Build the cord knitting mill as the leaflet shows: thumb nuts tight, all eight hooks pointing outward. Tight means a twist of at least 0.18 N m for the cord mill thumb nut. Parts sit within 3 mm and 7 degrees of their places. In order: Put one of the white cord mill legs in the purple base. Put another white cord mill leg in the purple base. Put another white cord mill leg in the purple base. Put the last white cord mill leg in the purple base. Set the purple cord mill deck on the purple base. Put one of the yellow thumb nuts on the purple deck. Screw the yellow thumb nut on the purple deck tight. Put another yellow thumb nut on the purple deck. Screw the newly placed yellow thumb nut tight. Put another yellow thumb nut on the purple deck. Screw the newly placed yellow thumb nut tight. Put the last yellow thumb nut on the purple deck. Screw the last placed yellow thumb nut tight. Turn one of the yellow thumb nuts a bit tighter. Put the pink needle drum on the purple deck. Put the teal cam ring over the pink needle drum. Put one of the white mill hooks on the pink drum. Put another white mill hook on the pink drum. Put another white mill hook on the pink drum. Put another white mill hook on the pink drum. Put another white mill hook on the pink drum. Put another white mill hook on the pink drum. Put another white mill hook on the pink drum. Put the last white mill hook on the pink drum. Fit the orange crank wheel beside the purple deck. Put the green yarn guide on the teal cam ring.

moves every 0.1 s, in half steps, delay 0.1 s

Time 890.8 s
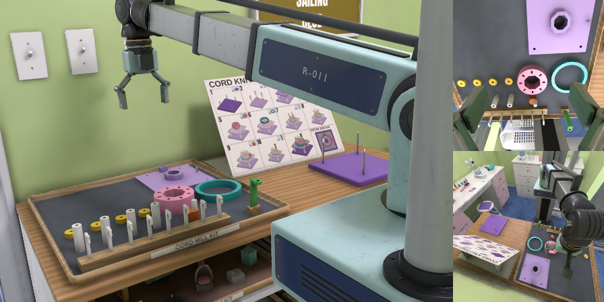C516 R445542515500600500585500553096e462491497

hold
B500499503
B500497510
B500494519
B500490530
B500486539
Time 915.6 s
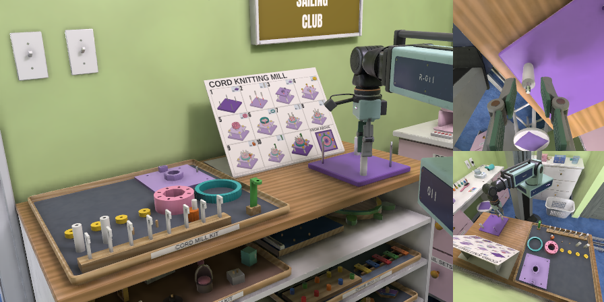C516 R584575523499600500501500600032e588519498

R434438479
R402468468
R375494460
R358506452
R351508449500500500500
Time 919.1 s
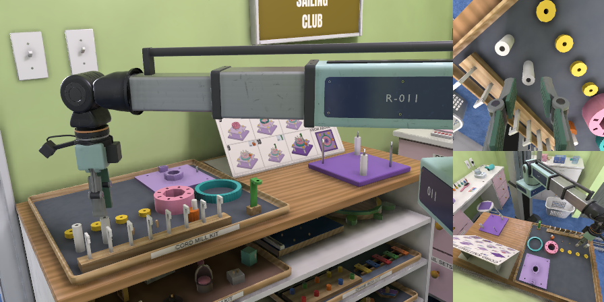C516 R432580451500600500502500600032e456523444

R500558500
R500556500
R500538500
hold
hold
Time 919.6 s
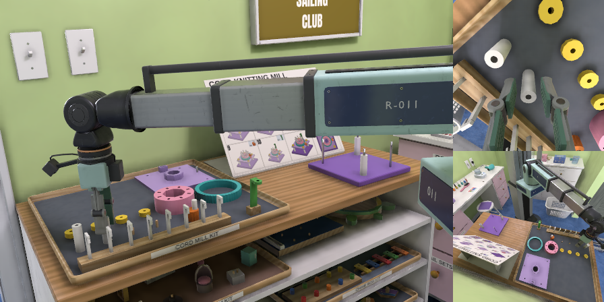C516 R432590451499600500502500600032e456531444

hold
hold
R500500500500500498468
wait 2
R500500500500500500500
hold
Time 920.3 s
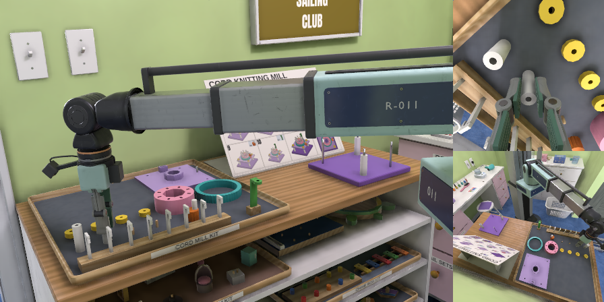C516 R432590451500600500502500600017e456532444

hold
R500490500
R500470500
R503444504
R509420509
R526418526
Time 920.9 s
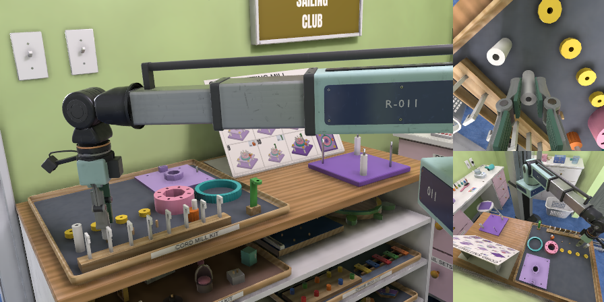C516 R432586451500600500502500600017e456529444

R550434551
R574458576
R593476595
R607484606
R613488609
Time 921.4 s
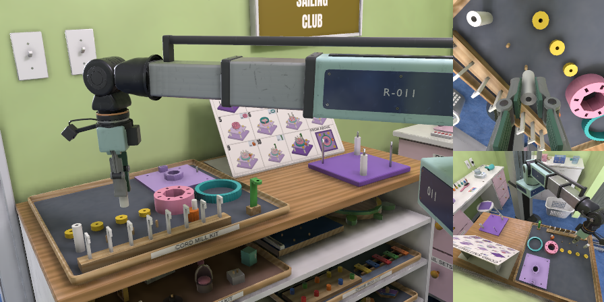C516 R444573464500600500501500600017e470517457

R617488610
R617488608
R619488608
R619488606
R620488604
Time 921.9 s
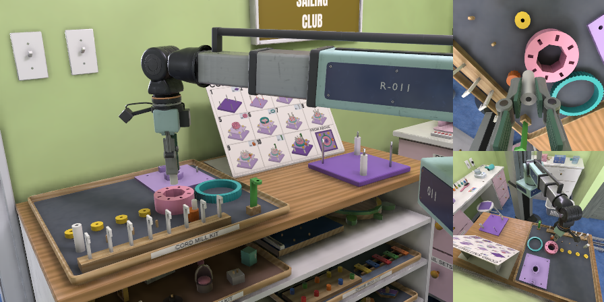C516 R469571486500600500501500600017e492516475

R622488601
R626488599
R626488599
R627488596
R627488594
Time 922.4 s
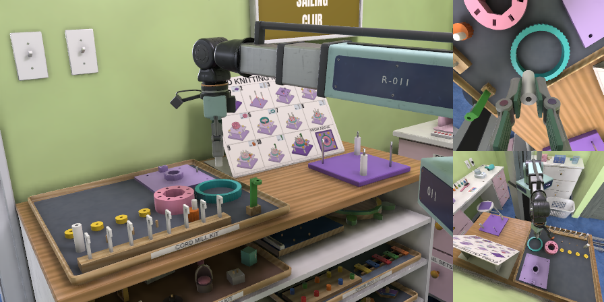C516 R494568507500600500501500600017e515513492

R629488594
R631486592
R633486590
R632486588
R634488587
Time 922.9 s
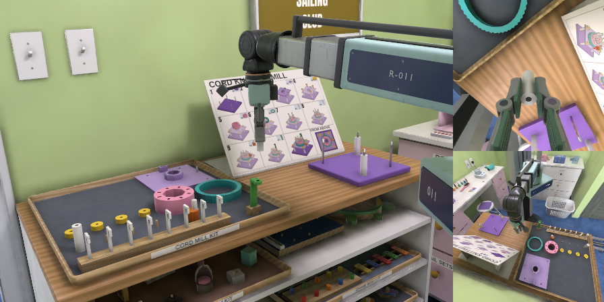C516 R521566526499600500501500600017e538511507

R636488585
R635488581
R631488578
R619492569
R604498559
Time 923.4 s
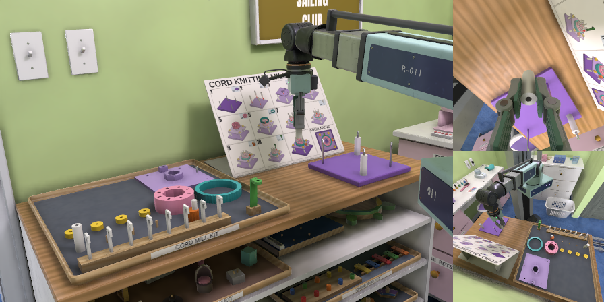C516 R546563541499600500501500600017e557510519

R579510545
R551522529
R527526516
hold
hold
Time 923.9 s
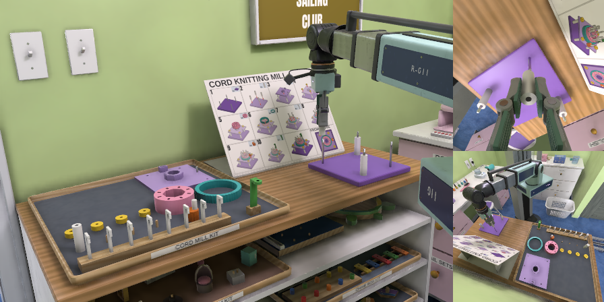C516 R562566550500600500501500600017e570512527

hold
R500500500
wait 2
R500508500
R500516500
R500524500
R500530500
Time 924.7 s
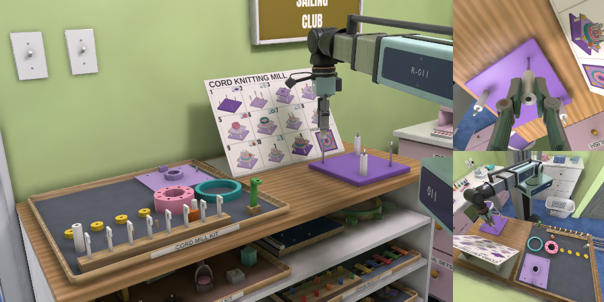C516 R562568551500600500501500600017e570513527

R500546500
R500564500
R500574500
R500576500
R500562500
